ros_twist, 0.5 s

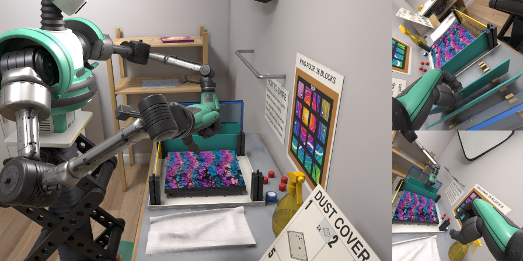R 448 -348 298, 24 41 -88, 44 76 47, 17, tips 15 24 124, 16 69 126, 7 44 74, -10 40 66, -21 39 60. L 498 235 105, 0 16 -99, 0 99 16, 0, tips 15 -42 124, 24 -53 125, 7 -53 125, -10 -41 57, -21 -40 52. Base. Camera 414 -1032 613, 3 92 -39, 100 -4 -2

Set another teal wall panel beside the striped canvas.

right_twist: {linear: {x: 0.000, y: 0.000, z: 0.000}, angular: {x: 0.00, y: 0.00, z: 0.00}}
right_gripper: {position: 0.017}
right_thumb: {thumb_x: 0.000, thumb_y: 0.000, thumb_z: 0.000}
right_index: {index_x: 0.000, index_y: 0.000, index_z: 0.000}
right_middle: {middle_x: 0.000, middle_y: 0.000, middle_z: 0.000}
right_ring: {ring_x: 0.000, ring_y: 0.000, ring_z: 0.000}
right_little: {little_x: 0.000, little_y: 0.000, little_z: 0.000}
left_twist: {linear: {x: -0.002, y: -0.039, z: 0.129}, angular: {x: 0.00, y: 0.00, z: 0.00}}
left_gripper: {position: 0.000}
left_thumb: {thumb_x: 0.000, thumb_y: 0.000, thumb_z: 0.000}
left_index: {index_x: 0.000, index_y: 0.000, index_z: 0.000}
left_middle: {middle_x: 0.000, middle_y: 0.000, middle_z: 0.000}
left_ring: {ring_x: 0.000, ring_y: 0.000, ring_z: 0.000}
left_little: {little_x: -0.001, little_y: -0.003, little_z: -0.003}
cmd_vel: {linear: {x: 0.000, y: 0.000}, angular: {z: 0.000}}
